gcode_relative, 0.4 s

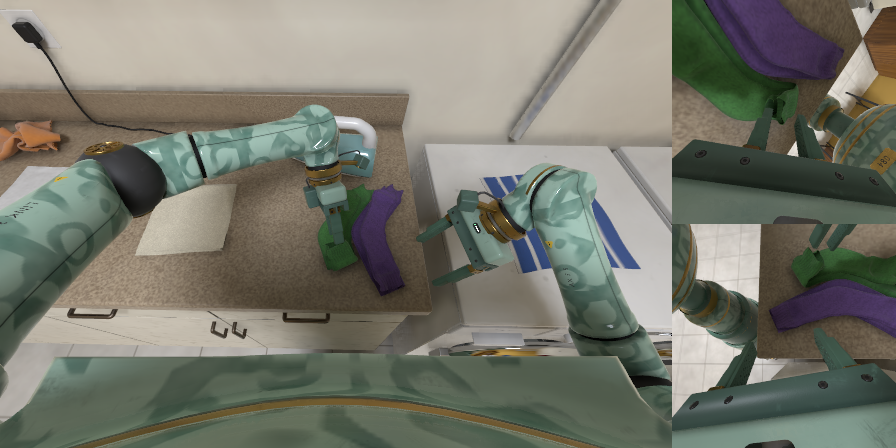R 317 -181 996, -9 57 -82, 99 16 1, 80. L 390 0 965, -48 -16 -86, -82 -27 50, 32. Base. Head 0 58. Camera 105 0 1459, 53 0 -85, 0 -100 0

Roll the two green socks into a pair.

T2 G91 G1 X-14.7 Y-4.7 Z8.5 A4.7 B-13.9 C-0.5 S43.0
